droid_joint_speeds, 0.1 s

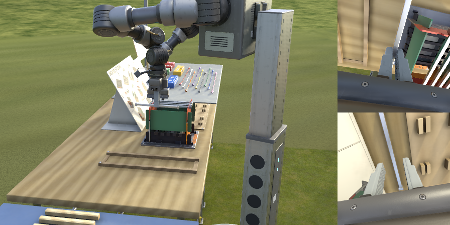R joints 73 13 -124 69 -49 -3 39, 525 -175 52, -1 0 -100, -93 -36 0, 34. L joints 84 20 -118 133 -71 -24 40, 326 167 206, 1 0 -100, 32 -95 0, 7. Torso joints 918. Base. Camera -553 1608 708, 47 -83 -31, -87 -50 1

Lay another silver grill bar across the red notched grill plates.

[0.03, 0.01, 0.01, 0.04, -0.03, 0.00, 0.02, 0.69, 0.09, -0.66, -0.07, -0.26, 0.17, 0.14, 0.48, 1.00, -0.016, 0.000, 0.000, 0.00]
